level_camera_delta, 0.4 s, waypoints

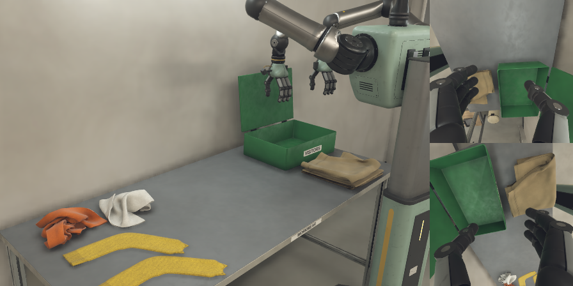R 512 433 1998, -1 100 -1, 54 0 -84, 85, tips 0 -52 145, 23 51 147, 0 50 147, -23 50 147. L 276 432 1839, 0 100 1, -56 -1 83, 84, tips 0 52 145, 23 -50 146, 0 -50 146, -23 -50 146. Base. Camera 814, 1 34 94, 100 -2 0

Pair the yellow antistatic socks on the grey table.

R501500501500500500501t500499500i500500500m500500500r500500500 L501500501500500500501t500500500i500500500m500500500r500500500 B476579513
